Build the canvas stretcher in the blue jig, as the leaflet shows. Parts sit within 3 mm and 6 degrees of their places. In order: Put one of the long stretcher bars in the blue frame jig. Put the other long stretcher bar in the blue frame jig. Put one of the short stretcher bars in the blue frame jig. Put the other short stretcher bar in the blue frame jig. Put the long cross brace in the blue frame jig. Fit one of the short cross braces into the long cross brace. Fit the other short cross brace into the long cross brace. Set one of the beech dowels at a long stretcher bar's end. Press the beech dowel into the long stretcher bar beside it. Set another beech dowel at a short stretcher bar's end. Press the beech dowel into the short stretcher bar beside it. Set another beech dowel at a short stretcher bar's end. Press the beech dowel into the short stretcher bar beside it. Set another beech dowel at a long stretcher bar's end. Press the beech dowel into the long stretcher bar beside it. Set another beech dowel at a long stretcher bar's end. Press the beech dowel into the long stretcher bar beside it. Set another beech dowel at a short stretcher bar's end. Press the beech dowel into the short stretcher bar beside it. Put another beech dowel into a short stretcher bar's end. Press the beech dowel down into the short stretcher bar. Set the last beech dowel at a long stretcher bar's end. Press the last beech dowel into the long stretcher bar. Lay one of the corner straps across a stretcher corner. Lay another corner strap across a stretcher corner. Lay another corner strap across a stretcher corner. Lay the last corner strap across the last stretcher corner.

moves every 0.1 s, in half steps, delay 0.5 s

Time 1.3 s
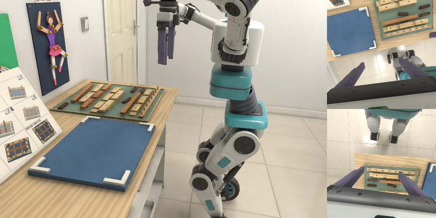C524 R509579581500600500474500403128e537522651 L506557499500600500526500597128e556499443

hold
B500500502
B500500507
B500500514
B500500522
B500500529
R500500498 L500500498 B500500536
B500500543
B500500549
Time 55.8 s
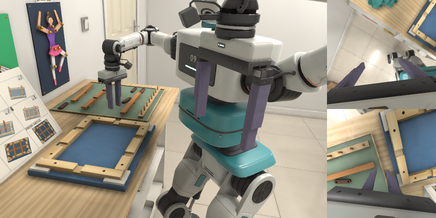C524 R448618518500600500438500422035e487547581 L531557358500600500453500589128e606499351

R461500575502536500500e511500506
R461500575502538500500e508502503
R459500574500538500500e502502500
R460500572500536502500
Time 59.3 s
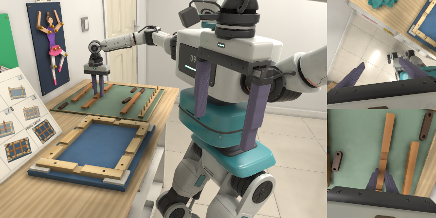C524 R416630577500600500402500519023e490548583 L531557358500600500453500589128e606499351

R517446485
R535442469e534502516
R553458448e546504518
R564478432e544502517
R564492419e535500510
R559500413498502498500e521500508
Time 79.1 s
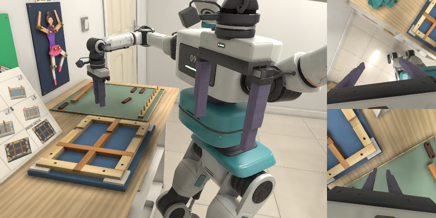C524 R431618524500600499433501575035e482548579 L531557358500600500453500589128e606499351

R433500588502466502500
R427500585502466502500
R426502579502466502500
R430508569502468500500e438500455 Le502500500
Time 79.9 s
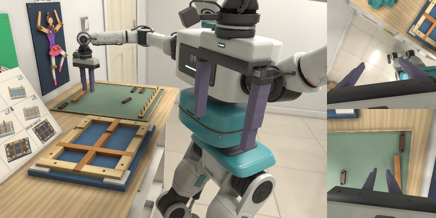C524 R403618567501600499404501529035e476549575 L532557358500600500453500589128e606499351

hold
hold
hold
hold
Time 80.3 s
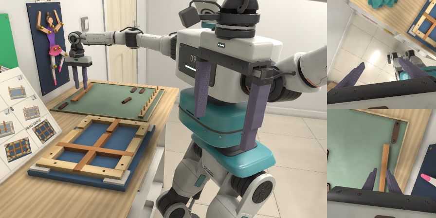C524 R392622578501600499401501511035e465550565 L531557358500600500454500589128e606499351

R498510502
R497520504
R498526502
R500526500
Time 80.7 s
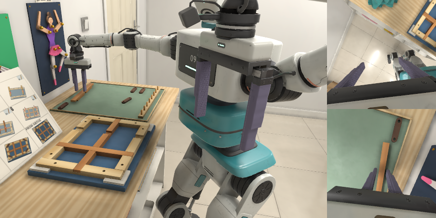C524 R391623578500600500400500509035e465550565 L531557358500600500453500589128e606499351

R500520498
R500512500
hold
hold
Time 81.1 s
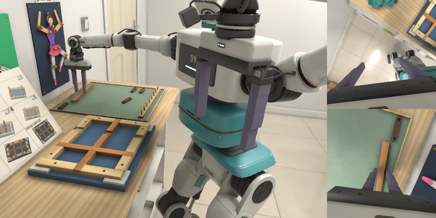C524 R391625579500600500400500509035e465551565 L531557358500600500453500589128e606499351

R500500500500500500465
hold
hold
hold
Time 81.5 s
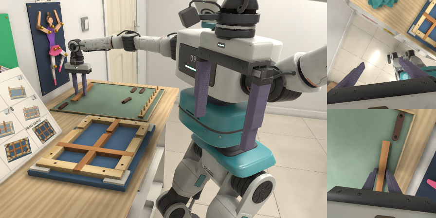C524 R391630579500600500400500509035e464552564 L531557358500600500453500589128e606499351

hold
hold
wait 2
R500482500
R504462499
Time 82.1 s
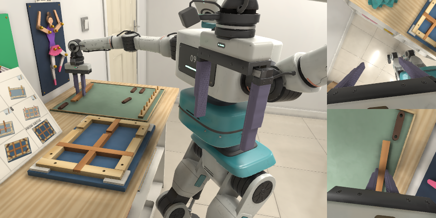C524 R391630579500600500400500509023e464552564 L531557358500600500453500589128e606499351

R522446491500510500500
R543442485500522500500
R571458477500530500500
R590478468498534500500
R596492461498534498500
R597498455498534498500
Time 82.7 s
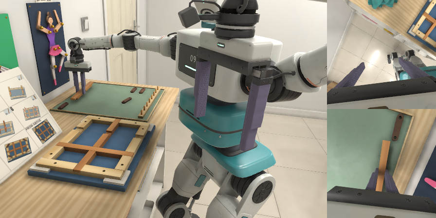C524 R391626579500600500400500509023e465551565 L531557358500600500453500589128e606499351

R594502449498534498500
R590502444498534498500e567504525
R587502439498534498500e556506519
R582502435496534497500e548502516
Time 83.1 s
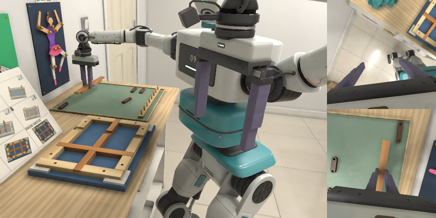C524 R408617573499600501405499533023e486548581 L531557358500600500454500589128e606499351

R575500427496536497500e535498510
R570502420498536498500e519500505
R561502413498534498500e502502500
R552500407498534498500e484502497
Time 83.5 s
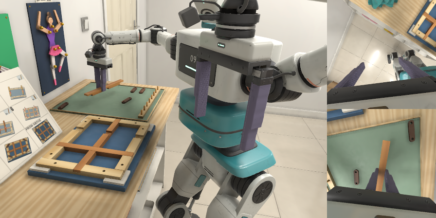C524 R428617562499600501417498555023e501548587 L531557358500600500453500589128e606500352

R542500404498534498500
R533502400498534500500
R523502398498534500500
R513500397498534498500
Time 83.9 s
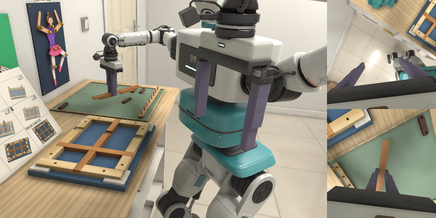C524 R444617546499600501434499576023e506548588 L531557358500600500453500589128e606499352

R503500395498536498500
R495500396500536500500
R489500397500534500500e398500428
R483500398498534500500e408496422
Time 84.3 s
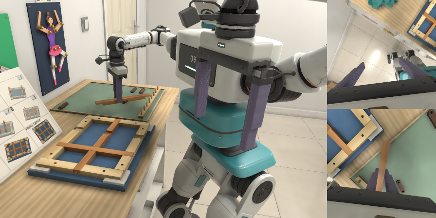C524 R453617524499600500456499590023e494548585 L531557358500600500454500589128e606499352

R476500399498536502500e416498417
R472500402498534502500e427500413
R472502410498530500500e443500417
R472504422498528500500
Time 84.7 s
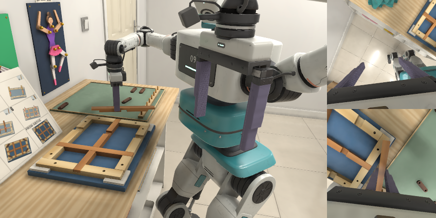C524 R453617504500600501478499597023e477548575 L531557358500600500453500589128e606499352

R479514446500522502500
R487518469500514502500
R494512487
R498504498498502500500
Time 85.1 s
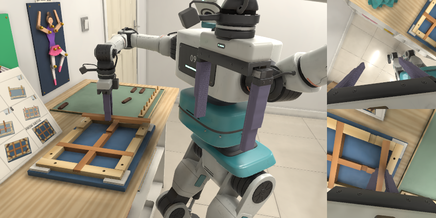C524 R448617480500600500506499600023e455548552 L531557358500600500453500589128e606499351

R500500500
hold
hold
R501508496500496500500
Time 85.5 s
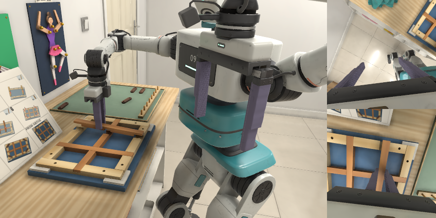C524 R444620469500600501520499598023e451549544 L531557358500600500453500589128e606499351

R499516494500494500500
R499518496
R498516500
R502514500
R502514500
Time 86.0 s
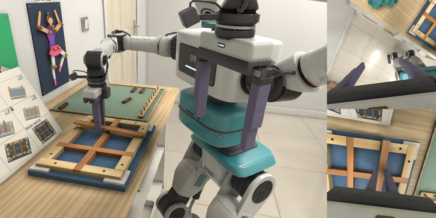C524 R444620469500600500521500598023e451549544 L531557358500600500453500589128e606499351

R500514500
R498512500
hold
hold
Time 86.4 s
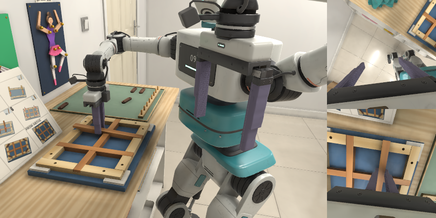C524 R443623468500600500519500598023e451551543 L531557358500600500453500589128e606499351

hold
R498504502
hold
R498502502
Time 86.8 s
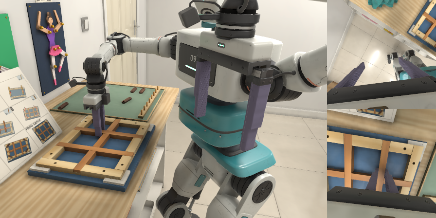C524 R444626468501600500519500598023e451552543 L532557358500600500454500589128e606499351

R497502504
R499502504
R502502502
R502502500
R502502498
R500502498
R498502498
hold
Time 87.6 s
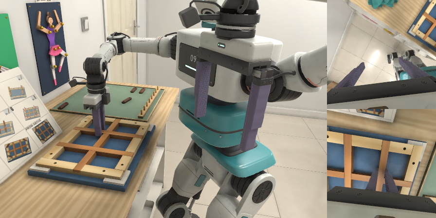C524 R444626468501600499519500598023e451552543 L531557358500600500453500589128e606499351

R496502499
hold
R496502501
R498504502
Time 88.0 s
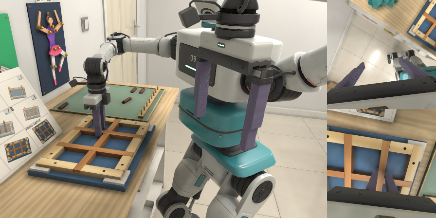C524 R444626468501600500519500598023e451552543 L531557358500600500454500589128e606499351

R500506502
hold
hold
R500504502502498502500
hold
R500502502502500502500
R500502502502502502500
R500504500
R500506500500498502500
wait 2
R500500500500500500500
hold
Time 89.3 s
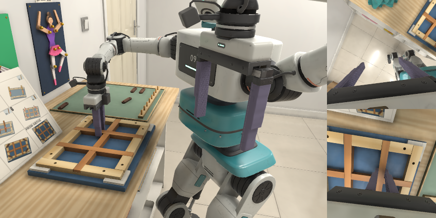C524 R444626468500600500519500598023e450552543 L531557358500600500454500589128e606499351

hold
hold
R500500500500500500512
hold
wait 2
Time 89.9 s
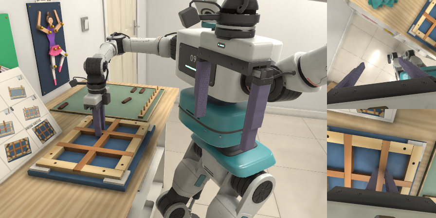C524 R444626468500600500519500598023e451552543 L531557358500600500454500589128e606499351

hold
hold
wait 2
R498488500
R500472502
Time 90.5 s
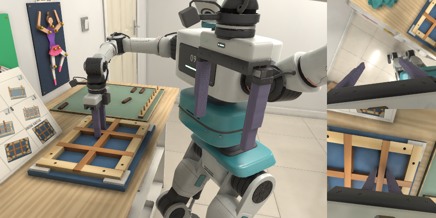C524 R444626468500600500519500598035e451552543 L531557358500600500453500589128e606499351

R502452511
R507444519
R510462526
R512486528
R507498517
hold
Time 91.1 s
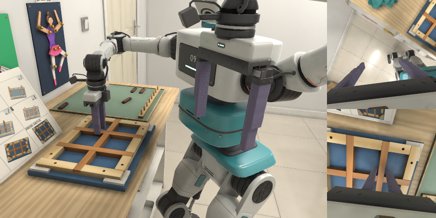C524 R444622469500600500519500598035e451551543 L531557358500600500453500589128e606499351

hold
B499500499
B490500495
B475500487
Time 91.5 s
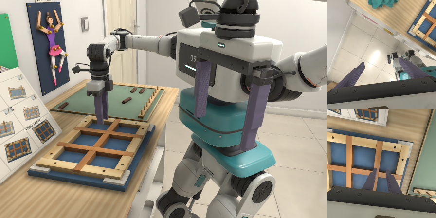C524 R446615474500600500519500598035e453548549 L531557358500600500454500589128e606499351

B461501479
R503496505500500502500 B455501475
B458501477
B469500483
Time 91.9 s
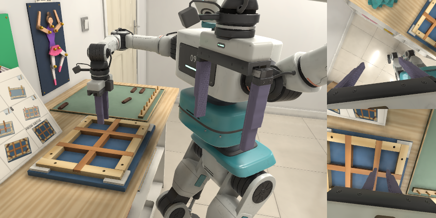C524 R447615475501600500519500598035e455548550 L532558358500600500454500589128e606499352

R498502498 B486500492
hold
hold
hold
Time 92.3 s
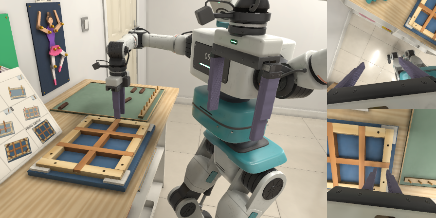C524 R465615491500600500526500597035e477548565 L541557369500600500460500592128e615499357

hold
R500500500
hold
hold
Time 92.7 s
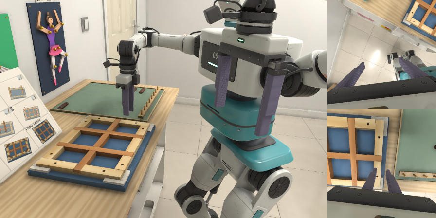C524 R468615494500600500527500596035e482548568 L543557371500600500461500592128e617499358

hold
R508504515500500500484
R516510535
R529514560
R536512577
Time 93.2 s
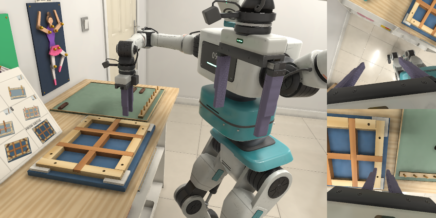C524 R468615494500600500527500596035e482548568 L543557371500600500461500592128e616499358

R539508582
R536506575
R529506558
R520508540
